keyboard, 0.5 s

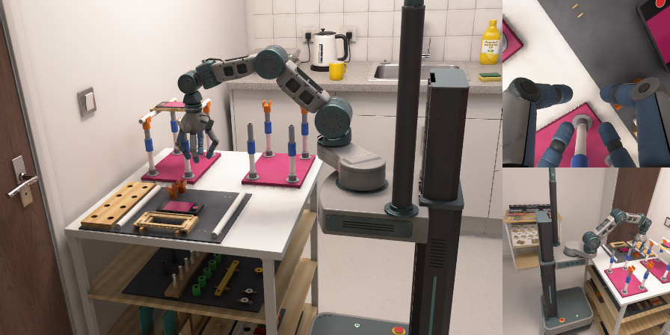R -223 641 1716, 1 100 0, -100 1 10, 53, tips 0 -36 157, 36 0 157, 0 36 158, -36 0 158. Base. Camera 1578, -2 38 93, 100 6 0

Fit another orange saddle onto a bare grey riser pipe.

> a51 f33 s19 q1 x1
